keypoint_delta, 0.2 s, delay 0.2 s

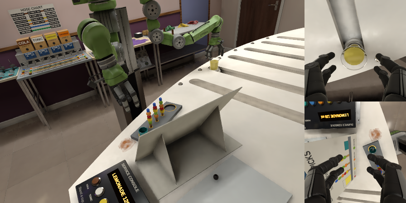R -134 326 535, 21 98 -5, -49 15 86, 60, tips 19 -38 146, 18 38 147, -18 38 147, -18 -38 147. L 437 491 1377, 0 100 0, -94 0 -34, 100, tips 18 58 146, 18 -58 146, -18 -58 146, -18 58 146. Base. Camera 595, -7 52 85, 99 14 0

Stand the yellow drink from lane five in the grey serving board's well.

R500500500503499497499500504t500500500i500500500m500500500r500500500 L501507503505501501493501497t500494500i500505500m500505500r500495500 B500500500
